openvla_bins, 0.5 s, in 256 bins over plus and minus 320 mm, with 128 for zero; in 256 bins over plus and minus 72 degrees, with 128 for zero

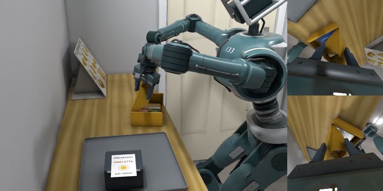R 10 -80 1457, -20 97 11, 81 10 57, 60. L -3 -13 1285, -16 76 63, -73 -52 45, 61. Base. Camera 1425, -1 -93 -38

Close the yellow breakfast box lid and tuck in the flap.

138 127 140 127 128 140 138 137 143 129 130 121 145 139 128 128 128
